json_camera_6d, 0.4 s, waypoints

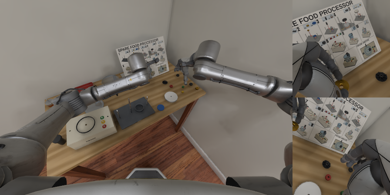R 202 -128 662, 0 62 79, -20 -77 61, 104, tips 9 -10 133, 25 112 135, 6 113 135, -11 113 131. L 24 -149 731, 38 48 79, 25 77 -59, 9, tips 17 -33 122, 18 -70 124, 7 -47 73, -11 -44 65. Base. Head 0 52. Camera 685, 0 -62 -79
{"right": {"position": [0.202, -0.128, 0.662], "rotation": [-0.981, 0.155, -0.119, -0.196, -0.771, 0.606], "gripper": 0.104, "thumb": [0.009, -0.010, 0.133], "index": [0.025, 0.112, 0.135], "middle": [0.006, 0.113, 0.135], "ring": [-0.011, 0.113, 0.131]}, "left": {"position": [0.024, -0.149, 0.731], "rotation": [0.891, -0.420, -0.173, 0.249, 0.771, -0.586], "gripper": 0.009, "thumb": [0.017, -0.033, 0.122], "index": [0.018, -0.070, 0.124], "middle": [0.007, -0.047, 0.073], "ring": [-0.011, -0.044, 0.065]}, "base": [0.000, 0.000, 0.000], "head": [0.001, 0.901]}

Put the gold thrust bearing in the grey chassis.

{"right": {"position": [0.202, -0.128, 0.662], "rotation": [-0.981, 0.156, -0.119, -0.196, -0.772, 0.605], "gripper": 0.104, "thumb": [0.009, -0.010, 0.133], "index": [0.025, 0.112, 0.135], "middle": [0.007, 0.113, 0.135], "ring": [-0.011, 0.113, 0.131]}, "left": {"position": [0.004, -0.137, 0.697], "rotation": [0.910, -0.346, -0.228, 0.149, 0.787, -0.598], "gripper": 0.000, "thumb": [0.016, -0.036, 0.121], "index": [0.018, -0.067, 0.122], "middle": [0.007, -0.047, 0.073], "ring": [-0.011, -0.045, 0.064]}, "base": [0.000, 0.000, 0.000], "head": [0.001, 0.901]}
